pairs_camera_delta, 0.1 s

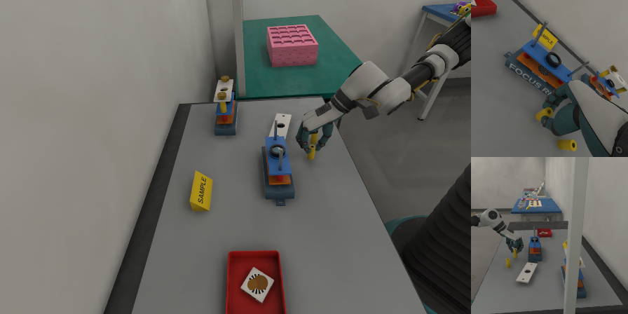R 228 -29 730, 7 74 67, -100 4 6, 13, tips 15 33 124, 24 61 125, 6 62 125, -10 40 59, -21 39 53. Base. Camera 538, -7 -74 -67

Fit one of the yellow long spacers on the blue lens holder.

position x=-10 y=-26 z=-33 grip=-13 thumb thumb_x=+0 thumb_y=+6 thumb_z=-2 index index_x=-1 index_y=-5 index_z=-1 middle middle_x=+0 middle_y=-3 middle_z=-1 ring ring_x=+0 ring_y=+1 ring_z=-2 little little_x=+0 little_y=+1 little_z=-1 | base forward=+0 left=+0 turn_left=+0.0
